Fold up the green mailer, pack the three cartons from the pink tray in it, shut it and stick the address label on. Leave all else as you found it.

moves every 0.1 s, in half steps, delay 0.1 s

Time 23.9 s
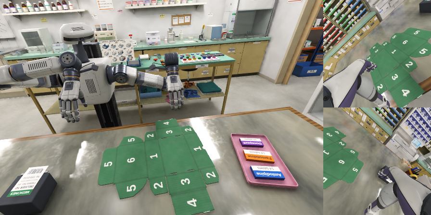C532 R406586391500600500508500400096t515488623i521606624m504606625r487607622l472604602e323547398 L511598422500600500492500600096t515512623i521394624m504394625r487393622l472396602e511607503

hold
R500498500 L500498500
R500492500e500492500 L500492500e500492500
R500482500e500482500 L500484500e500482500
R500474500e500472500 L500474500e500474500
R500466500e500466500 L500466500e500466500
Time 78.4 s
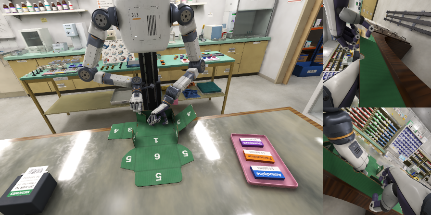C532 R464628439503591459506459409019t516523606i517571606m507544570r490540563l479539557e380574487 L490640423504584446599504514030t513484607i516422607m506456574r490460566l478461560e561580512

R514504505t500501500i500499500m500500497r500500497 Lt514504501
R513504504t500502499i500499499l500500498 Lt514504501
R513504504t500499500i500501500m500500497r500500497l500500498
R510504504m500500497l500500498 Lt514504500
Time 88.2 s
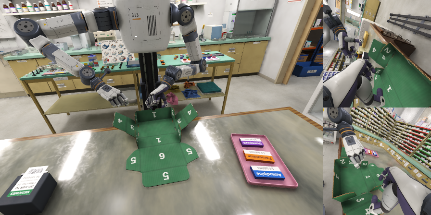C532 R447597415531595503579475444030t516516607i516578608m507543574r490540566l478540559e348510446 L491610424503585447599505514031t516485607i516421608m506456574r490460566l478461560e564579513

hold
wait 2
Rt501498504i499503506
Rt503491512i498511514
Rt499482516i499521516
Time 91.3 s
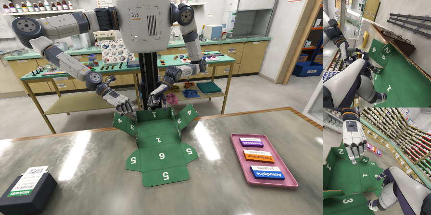C532 R455604401516598491591482463040t515508625i515584626m507543574r490540566l478540559e366508424 L491610423504585447599505514046t515495624i515412625m506457574r490460566l479461560e564579513

R538528445479480519500t500499500i500499500r500501500 Lt500489500i500512500
R537526450481480517500t500508500i500489500r500501500 Lt500490500i500512500
R529520461485484513500t500510500i500488500r500500501 Lt500491500i500505500
R519512474490490510500 Lt500491500i500505500
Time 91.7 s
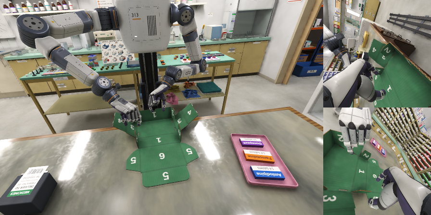C532 R462610390506598479597490478031t515514625i515577626m507543574r490541566l478540559e380507414 L491610423504585447599505514029t515484625i515425625m506457574r490460566l479461560e564579513

R508506489t500499500i500497500 Li500505500
Rt500504499i500493499r500500499 L499500501t500499499i500506499r500500499l500500499
Rt500504500i500499500 Lt500500499i499501500l500499500
Lt500497499i500503499
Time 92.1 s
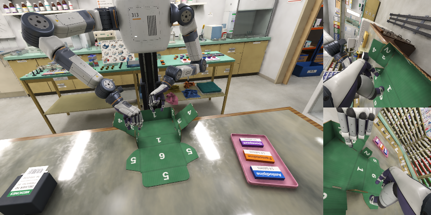C532 R464611388503597476598493481020t515521624i515568625m507543574r490540566l478540559e383506412 L491610424503585447599505514018t515477624i516431625m506457574r490460566l479461559e564579513

Lt501491499i501507499m500500498r500500498l500499499
Lt501486498i502513497m500500497r500500497l500500497
Lt499502501i499498501m500500499r500500499l500500499
L497500500500502500500t499506501m500500502r500500502l500500501
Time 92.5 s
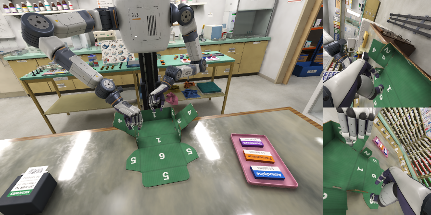C532 R464611388503597476598492481017t515524625i516569626m507543574r490540566l478540559e383506412 L491610424503585447599505514008t516470623i516437624m506457572r490460564l479460558e564579513

L494498500499504501500r500500502
L490496499499506504500r500500502
L486492500497508509500i500499500l501501501
L480488500496510510500
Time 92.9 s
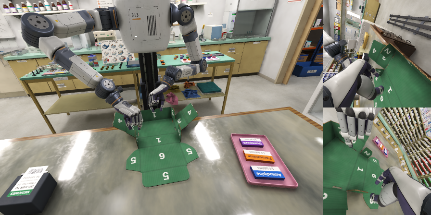C532 R464611388503597476598492481017t515524625i516569626m507543574r490540566l478540559e383506412 L489609424500585447599507511017t515476624i515431626m506457574r490460566l478460559e565579511

L476486499495514511500e505500491
L473482499493516513500e505500489
L470480499493518516500e508498486
L467474499492518517500
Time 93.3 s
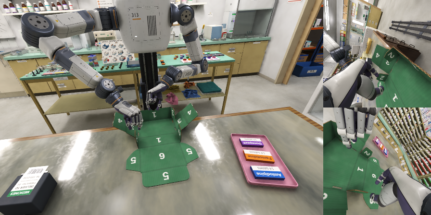C532 R464611388503597476598492481017t515524625i516569626m507543574r490540566l478540559e383506412 L484606424488582444599515501017t515476624i515431626m506457574r490460566l479461560e566579509

L466470498491518521500
L467466499489518523500e517496480
L469460498489518526500e515496478
L470458496488516527500
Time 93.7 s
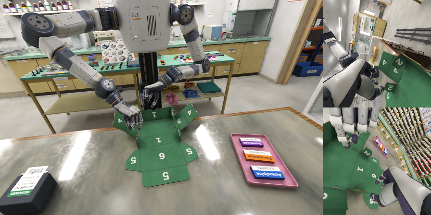C532 R464611388503597476598492481017t515524625i516569626m507543574r490540566l478540559e383506412 L477601423473576442596526490017t515476624i515431626m506457574r490460566l479461560e568578506

L473454491488512527500
L477452486486510529500
L484448482488506530500
L491448478488502530500e522488471
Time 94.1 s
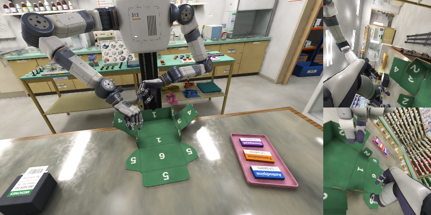C532 R464611388503597476598492481017t515524625i516569626m507543574r490540566l478540559e383506412 L471590421452563439587544477017t515476624i515431626m506457574r490460566l479461560e572576500

L497448472489498529500e522488468
L503452465491494527500e523486467
L510456460495490526500e522486468
L519460451495486523500e521484470
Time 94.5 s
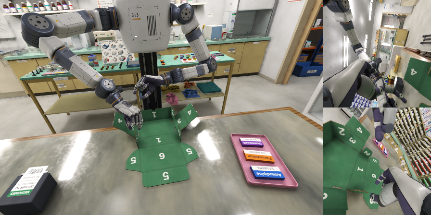C532 R464611388503597476598492481017t515524625i516569626m507543574r490540566l478540559e383506412 L470580415443548434578558476017t515476624i515431626m506457574r490460566l479461560e577574493

L526468447498482520500e522484471
L531478441502478516500e522484471
L537488441504474510500e522482471
L542496438509472505500e521480473
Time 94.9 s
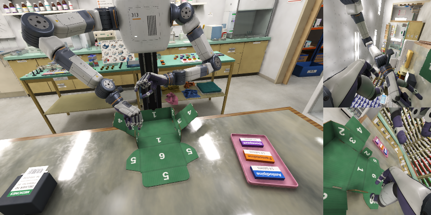C532 R464611388503597476598492481017t515524625i516569626m507543574r490540566l478540559e383506412 L475574404446542427572567485017t515476624i515431626m506457574r490460566l479461560e581570487

L545508438510472501500e521480473
L550518439514474497500
L553530445517474491500
L554534452520476488500e521476478
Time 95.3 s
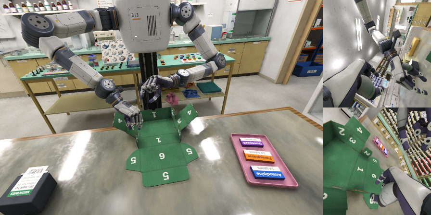C532 R464611388503597476598492481017t515524625i516569626m507543574r490540566l478540559e383506412 L484575393459546422573568501017t515476624i515431626m506457574r490460566l479461560e585567483

L553542459522478485500e518478478
L553548465525482482500e518478478
L553552473526484478500e518476478
L549552483529488478500e518476481
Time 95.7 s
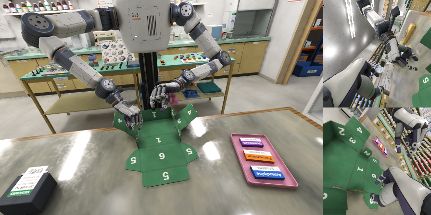C532 R464611388503597476598492481017t515524625i516569626m507543574r490540566l478540559e383506412 L496585384477563425579557524017t515476624i515431626m506457574r490460566l479461560e589561477

L548552490529492478500e518476481
L545552499529496478500e518476481
L543548508528498480500e518476484
L537542513529502481500e515478487
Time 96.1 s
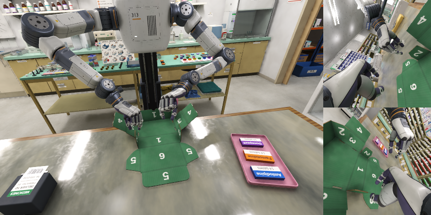C532 R464611388503597476598492481017t515524625i516569626m507543574r490540566l478540559e383506412 L506596383492578438584538537017t515476624i515431626m506457574r490460566l479461560e593557474

L533538518528504482500e514478486
L530534521528506485500e512478487
L527530523527508487500e513480490
L525522524524510490500e511482491
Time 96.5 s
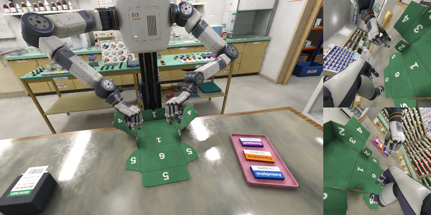C532 R464611388503597476598492481017t515524625i516569626m507543574r490540566l478540559e383506412 L513604387500589454589521540017t515476624i515431626m506457574r490460566l479461560e595553472

L520518525522510491500e511484491
L519516524521510492500e510484493
L513512521517510494500e507486493
L510508518514508497500e506488494
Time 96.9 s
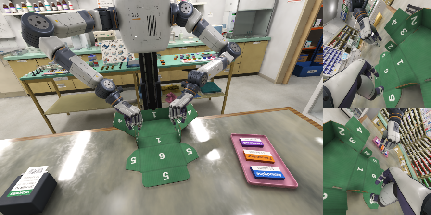C532 R464611388503597477598492481017t515524625i516569626m507543574r490540566l478540559e383506412 L517608392503594467593510536017t515476624i515431626m506457574r490460566l479461560e597550470

L509506517511508497500e506492494
L507504515510506498500
L506502511508504497500
L502500507506504500500
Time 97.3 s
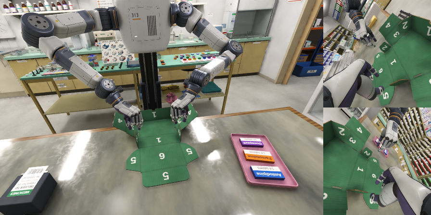C532 R464611388503597476598492481017t515524625i516569626m507543574r490540566l478540559e383506412 L519609395503596474594506532017t515476624i515431626m506457574r490460566l479461560e598548470

L500500503503502500500
hold
hold
hold
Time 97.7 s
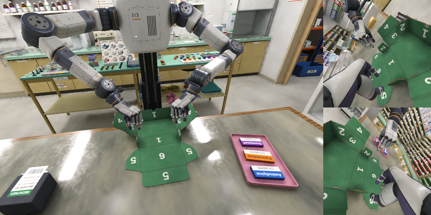C532 R464611388503597476598492481017t515524625i516569626m507543574r490540566l478540559e383506412 L519609396503597476595504531017t515476624i515431626m506457574r490460566l479461560e598548469

hold
hold
hold
L500498500
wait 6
Re501498499 Le501508501
Re501498499 Le503512500
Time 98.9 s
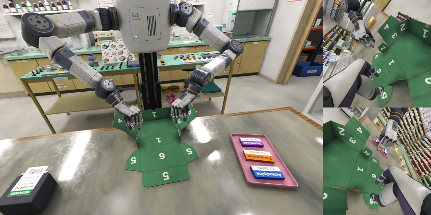C532 R464611388503597476598492481017t515524625i516569626m507543574r490540566l478540559e383506412 L519609396504597476595504531017t515476624i515431626m506457574r490460566l479461560e598548469

Re500498500 Le504514498
R499498499e500496500 L500498500e504512498
Re500498500 Le504514498
R500498500e500498500 Le506518497
